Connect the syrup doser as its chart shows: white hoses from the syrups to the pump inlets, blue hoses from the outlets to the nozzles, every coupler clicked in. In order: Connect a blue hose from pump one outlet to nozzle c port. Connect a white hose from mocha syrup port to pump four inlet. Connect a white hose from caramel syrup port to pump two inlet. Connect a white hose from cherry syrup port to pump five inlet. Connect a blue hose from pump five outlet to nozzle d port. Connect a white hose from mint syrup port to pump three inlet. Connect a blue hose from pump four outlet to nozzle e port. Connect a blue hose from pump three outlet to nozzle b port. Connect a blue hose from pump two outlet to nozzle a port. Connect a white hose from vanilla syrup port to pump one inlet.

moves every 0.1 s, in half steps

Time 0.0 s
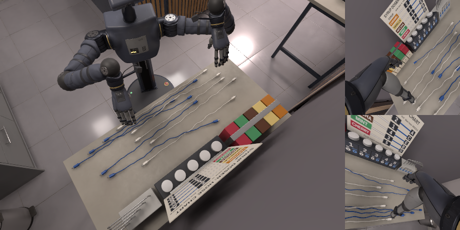C568 R452695330500600500526500403096t515488623i521606624m504606625r487607622l472604602e377687367 L553687400500600500474500597096t515512623i521394624m504394625r487393622l472396602e581699463

hold
R500496500 L500496500
R500488500e500488500 L500488500e500488500
R500474500e500474500 L500474500e500474502
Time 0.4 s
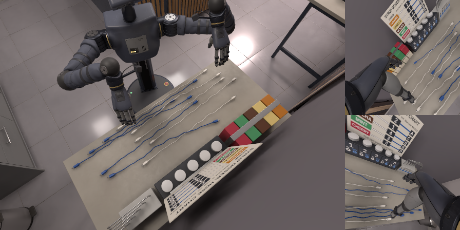C568 R453693330500600500526500404096t515488623i521606624m504606625r487607622l472604602e377686367 L553685400500600500474500597096t515512623i521394624m504394625r487393622l472396602e581698462

R498462500e500464500 L498462500e500462500
R498454502e500458500 L498454502e499458494
R500448502e502452502 L500448502e499454492
R500456500e500456500 L500456500e500458498
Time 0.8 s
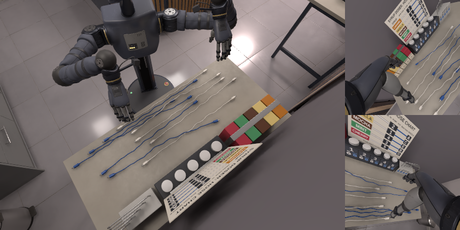C568 R452683330500600500526500403096t515488623i521606624m504606625r487607622l472604602e377676367 L553674400500600500474500597096t515512623i521394624m504394625r487393622l472396602e581689461

R500458500e500458500 L500458500e500458498
R500458500e500458500 L500458500e500458500
R500460500e500460500 L498460500e500460500
R500460500e500460500 L498460500e500460500
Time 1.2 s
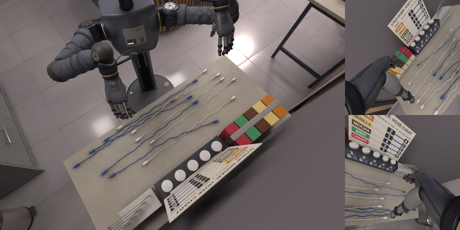C568 R452674330500600500526500403096t515488623i521606624m504606625r487607622l472604602e377667367 L553666400500600500474500597096t515512623i521394624m504394625r487393622l472396602e581680461

R500458500e500460500 L500458500e500458500
R500458500e500460500 L500458500e500458500
R500460500e500460500 L500460500e500460500
R500462500e498460500 L500462500e500462500
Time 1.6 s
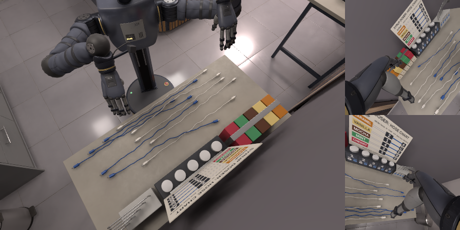C568 R452665330500600500526500403096t515488623i521606624m504606625r487607622l472604602e377659367 L553657400500600500474500597096t515512623i521394624m504394625r487393622l472396602e581671461

R498462502e498460500 L500462500e500462500
R498462502e498462500 L500462500e500462502
R500462500e500464500 L500462500e500462502
R500462500e500464500 L500464502e500464500
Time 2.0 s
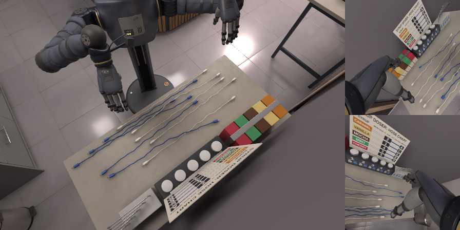C568 R452657330500600500526500403096t515488623i521606624m504606625r487607622l472604602e377650367 L553649400500600500474500597096t515512623i521394624m504394625r487393622l472396602e581663461

R500470500e498468498 L500470500e501466504
R500482500e496476499 L500480500e502474510
hold
hold
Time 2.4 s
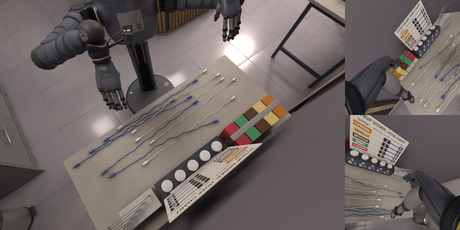C568 R452654330500600500526500404096t515488623i521606624m504606625r487607622l472604602e377645367 L553645400500600500474500597096t515512623i521394624m504394625r487393622l472396602e581658463

hold
hold
hold
hold
R500498502500500498500
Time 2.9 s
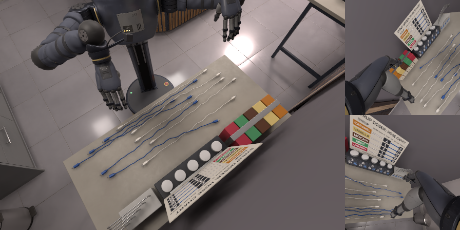C568 R452654330500600500526500403096t515488623i521606624m504606625r487607622l472604602e377645367 L553645400500600500474500597096t515512623i521394624m504394625r487393622l472396602e581658463

R506500501501500496500
R511504502502500491500
R517506503503498485500e492506500
R523504504505498481500e488506500
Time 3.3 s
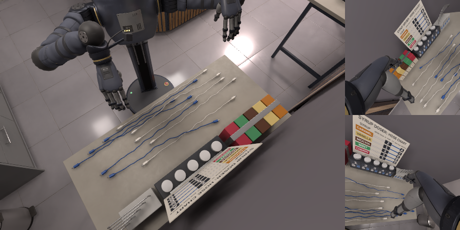C568 R455654330506600502527500404096t515488623i521606624m504606625r487607622l472604602e376646366 L553645400500600500474500597096t515512623i521394624m504394625r487393622l472396602e581658463

R528504507507498474500e488508500
R533504512509498470500e487518498
R535504516512498467500e487520498
R540500517515498463500e482516501
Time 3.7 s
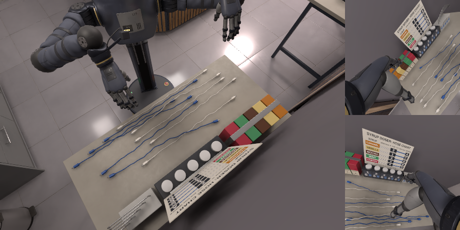C568 R463655333527596508528500404096t515488623i521606624m504606625r487607622l472604602e374649366 L553645400500600500474500597096t515512623i521394624m504394625r487393622l472396602e581657463

R542496521519500458500e480518502
R543492524522500453500e480520502
R540484529525500451500e476524502
R539478533531500447500e478528502
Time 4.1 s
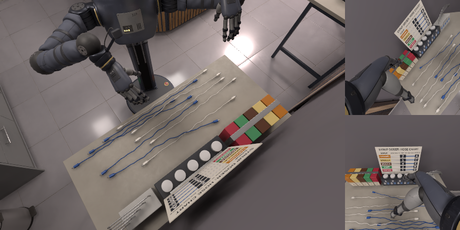C568 R473653338557579522529506405096t515488623i521606624m504606625r487607622l472604602e369653367 L553645400500600500474500597096t515512623i521394624m504394625r487393622l472396602e581658463

R535470534536502442500e472526505
R529462535542502441500e472530505
R521452535548500440500e473530507 Le499500496
R512444530553500437500e467526510
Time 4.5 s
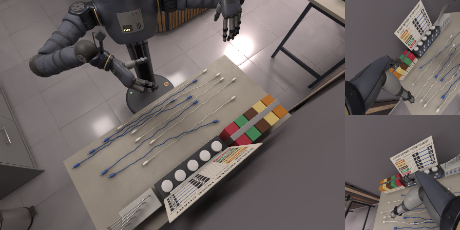C568 R481643347583538540534521408096t515488623i521606624m504606625r487607622l472604602e364659368 L553645400500600500474500597096t515512623i521394624m504394625r487393622l472396602e581657463

R500440524557502436500e469532510
R487432519561500436500e469528510
R473430509565498435500e466528514
R459432498569498434500e464528517
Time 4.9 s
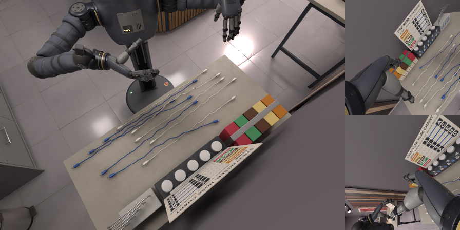C568 R479626351587476543549540423096t515488623i521606624m504606625r487607622l472604602e357665370 L553645400500600500474500597096t515512623i521394624m504394625r487393622l472396602e581658463

R447434488573498433500e466530516 Le500500498
R435442478575496431500e467532518
R422450466575494431500
R412462455574494429500
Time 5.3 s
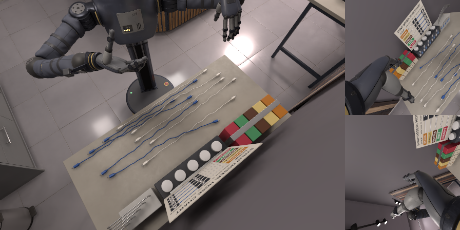C568 R464611345559421515573545449096t515488623i521606624m504606625r487607622l472604602e349670375 L553645400500600500474500597096t515512623i521394624m504394625r487393622l472396602e581657463

R403478449574494429500e468528522
R394492445572494428500e471528522
R389510441568496426500e470524524
R387528440566496427500e468518526
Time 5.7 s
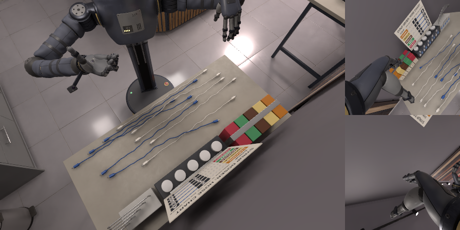C568 R440609331510406467594520471096t515488623i521606624m504606625r487607622l472604602e342676380 L553645400500600500474500597096t515512623i521394624m504394625r487393622l472396602e581658462

R386544444562498427500e472514526
R387558452557502426500e472518526
R389570460555506427500e474514525
R393582469550510430500e476508525
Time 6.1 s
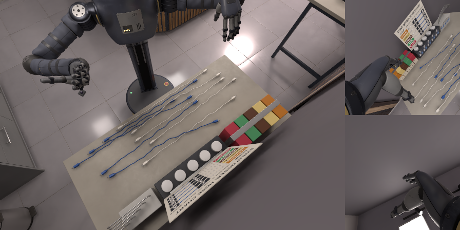C568 R414622319465437431594480471096t515488623i521606624m504606625r487607622l472604602e336678386 L553645400500600500474500597096t515512623i521394624m504394625r487393622l472396602e581658463

R395588481544516433500e474508525
R399590492541520435500e480506522
R403588502536526440500e481504520
R408586509531530447500e485504517
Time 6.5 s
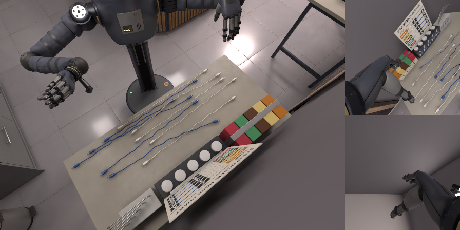C568 R390643317435484426571451449096t515488623i521606624m504606625r487607622l472604602e331680391 L553645400500600500474500597096t515512623i521394624m504394625r487393622l472396602e581658463

R415592516532532453500e485506517
R430608519539532460500e492508512
R450622517547528469500e497514507
R473626517551522478500e504518499
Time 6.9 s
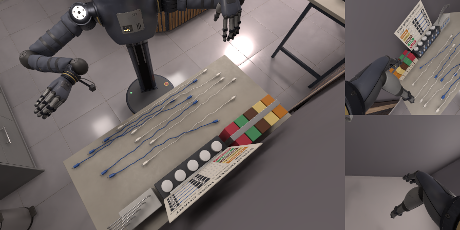C568 R374668321422525443541452422096t515488623i521606624m504606625r487607622l472604602e328681395 L553645400500600500474500597096t515512623i521394624m504394625r487393622l472396602e581658463

R486618521550516485500e506518499 L500500500
R492604524547514489500e507516497
R493590530543514490500
R494578532537512493500
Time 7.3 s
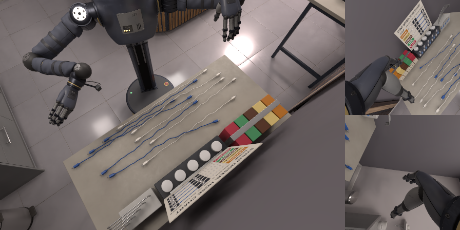C568 R372692327420548465528479406096t515488623i521606624m504606625r487607622l472604602e329685395 L553645400500600500474500597096t515512623i521394624m504394625r487393622l472396602e581658463

R496566531533510494500
R495554529528508495500
R497542527524506496500
R498530523518506499500
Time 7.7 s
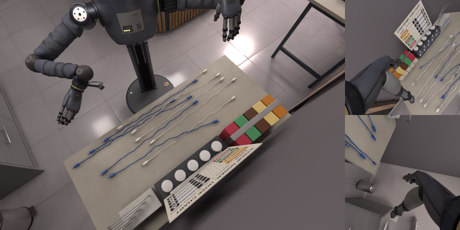C568 R371705334420557481522499402096t515488623i521606624m504606625r487607622l472604602e330687395 L553645400500600500474500597096t515512623i521394624m504394625r487393622l472396602e581658463

R499522516512504500500
R500514508508502499500
hold
R500500502
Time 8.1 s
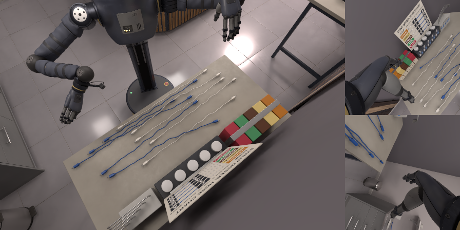C568 R370708337420559487520505402096t515488623i521606624m504606625r487607622l472604602e330688395 L553645400500600500474500597096t515512623i521394624m504394625r487393622l472396602e581658463

hold
R500500500
hold
B500500493
B500500477
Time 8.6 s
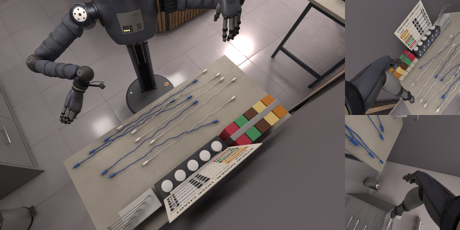C568 R370708337420559487519505402096t515488623i521606624m504606625r487607622l472604602e330688396 L553645399500600500474500597096t515512623i521394624m504394625r487393622l472396602e581658462

R498500500 L498500498 B500500459
R494500501 B500500447
L493498497 B500500445
L496498499 B500500452
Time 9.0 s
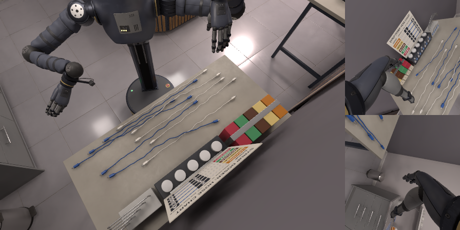C568 R350708349419559499505505400096t515488623i521606624m504606625r487607622l472604602e319688412 L540645384500600500488500599096t515512623i521394624m504394625r487393622l472396602e577658442

B500500468
R504498501 B501500487
R506498499 L509502504 B508500499
L507502503 B520500502
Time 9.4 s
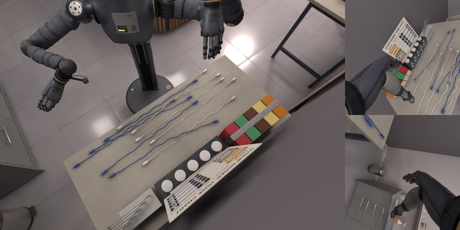C568 R343708354419559503500505400096t515488623i521606624m504606625r487607622l472604602e316688418 L535645378500600500494500600096t515512623i521394624m504394625r487393622l472396602e575658433

R503502493 B534500501
B545500500
B554500500
B560500500
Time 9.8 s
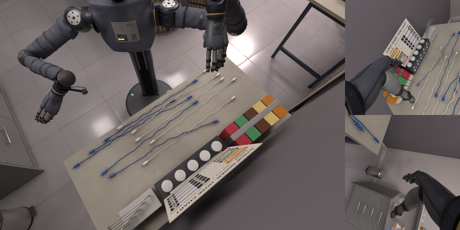C568 R344708335419559503500505400096t515488623i521606624m504606625r487607622l472604602e317688400 L536645359500600500494500600096t515512623i521394624m504394625r487393622l472396602e576658415

B563500500
B562500500
B558500500
B551500499
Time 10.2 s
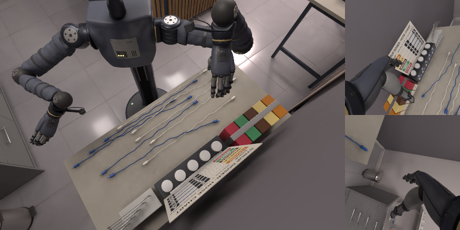C568 R346708308419559503500505400096t515488623i521606624m504606625r487607622l472604602e319688373 L538645333500600500494500600096t515512623i521394624m504394625r487393622l472396602e578658389

B541500499
R499498506500500500500 B529500500
B516500500
B505500504
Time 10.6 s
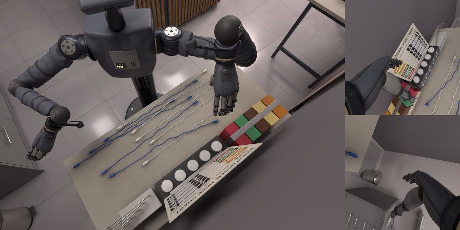C568 R347709294419559504499506400096t515488623i521606624m504606625r487607622l472604602e319688360 L538646318500600501494499600096t515512623i521394624m504394625r487393622l472396602e578658375

B500500514
B499500529
R502498500 B500500544
R505500495 L506502497 B500500557
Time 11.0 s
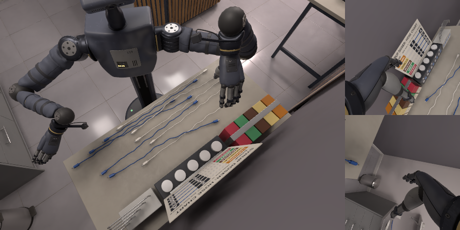C568 R356708288419559497507505400096t515488623i521606624m504606625r487607622l472604602e324688351 L545645327501600500486500599096t515512623i521394624m504394625r487393622l472396602e581658386

L506502499 B500500566
R504498501 B500500571
L501498506 B500500572
B500500569
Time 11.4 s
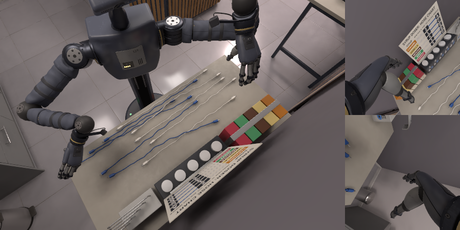C568 R386708273421559481528506404096t515488623i521606624m504606625r487607622l472604602e341689327 L563645350500600500466500594096t515512623i521394624m504394625r487393622l472396602e585658415

B500500563
B500500555
B500500543
L498500498 B500500529
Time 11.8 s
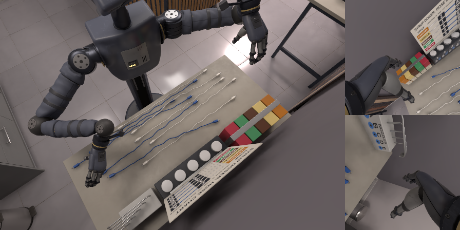C568 R411708265426559468543506410096t515488623i521606624m504606625r487607622l472604602e358689311 L573645371500600500451500587096t515512623i521394624m504394625r487393622l472396602e584658439

R496500501 B500500513
R494502499 L495500497
hold
hold
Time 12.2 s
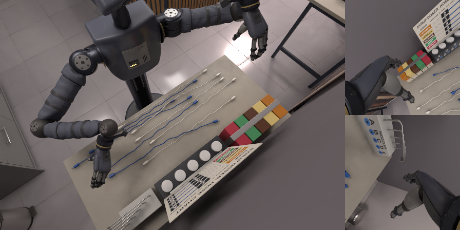C568 R414708264426559466545506411096t515488623i521606624m504606625r487607622l472604602e360688309 L573645374500600500449500586096t515512623i521394624m504394625r487393622l472396602e583658442

hold
hold
hold
hold
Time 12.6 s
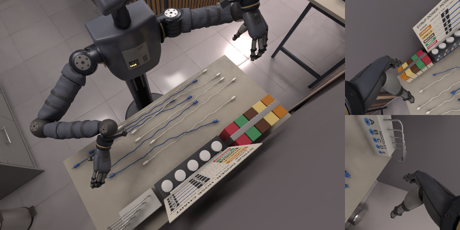C568 R414708264426559466545506411096t515488623i521606624m504606625r487607622l472604602e360688309 L573645374500600500449500586096t515512623i521394624m504394625r487393622l472396602e583658441

L498498498
hold
L500500500
Li499500500m500504500
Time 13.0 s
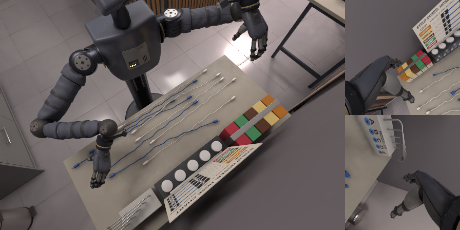C568 R414708264426559466545506411096t515488623i521606624m504606625r487607622l472604602e360688309 L573645373500600500449500586096t515512623i521394624m504394625r487393622l472396602e583658441

Li498500500m500524497r500516501l500505502
Li496500500m501550480r500543492l502529507
Li495500500m502553457r502561465l506557491
Lm501531458r503545448l507557463
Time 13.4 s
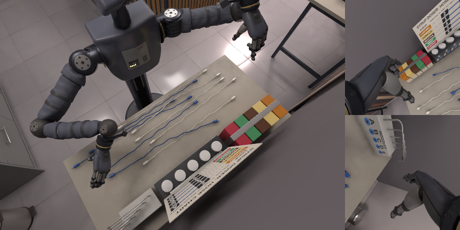C568 R414708264426559466545506411096t515488623i521606624m504606625r487607622l472604602e360688309 L573645373500600500449500586074t515512623i516395624m505452592r489452598l476445602e583658441

Lm501511476l504530455
Ll500506469
Lm501501495l500498489
Lr500500496l501499496
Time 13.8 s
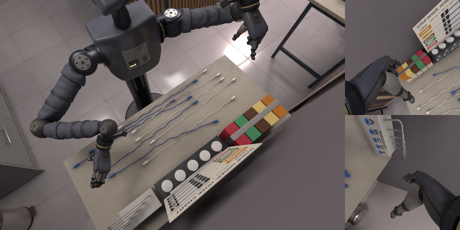C568 R414708264426559466545506411096t515488623i521606624m504606625r487607622l472604602e360688309 L573645373500600500449500586071t515512623i515396624m506456576r490460569l478461561e583658441

Ri499500500m500496500 Lm500500497
Ri498500500m500476497r500484501l500495502 Lr500500498
Ri496500500m501450480r500456492l502471507
Ri495500500m502447457r502439465l506443491
